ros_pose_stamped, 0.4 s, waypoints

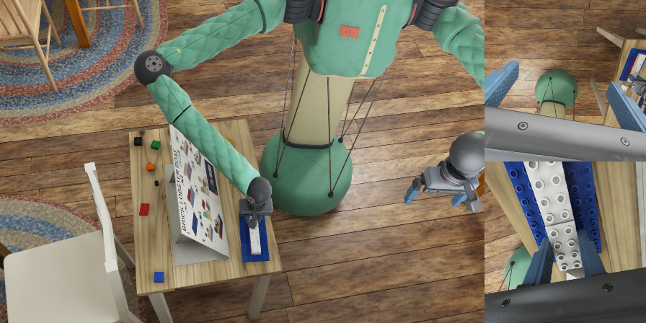R 682 -341 49, 0 0 -100, 9 -100 0, 30. L 836 77 524, 0 0 -100, 0 -100 0, 110. Base. Camera 1369 -427 1467, -55 2 -84, -3 100 5
right_pose: {position: {x: 0.6824, y: -0.3406, z: 0.0491}, orientation: {x: 0.999, y: 0.047, z: 0.002, w: 0.001}}
right_gripper: {position: 0.0304}
left_pose: {position: {x: 0.8360, y: 0.0766, z: 0.5243}, orientation: {x: -1.000, y: 0.000, z: 0.001, w: 0.001}}
left_gripper: {position: 0.1100}
base: {forward: 0.0000, left: 0.0000, turn_left: 0.000}

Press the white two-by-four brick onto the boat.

right_pose: {position: {x: 0.6822, y: -0.3408, z: 0.0383}, orientation: {x: 0.999, y: 0.047, z: 0.001, w: 0.000}}
right_gripper: {position: 0.0000}
left_pose: {position: {x: 0.8357, y: 0.0768, z: 0.5245}, orientation: {x: -1.000, y: 0.000, z: 0.001, w: 0.002}}
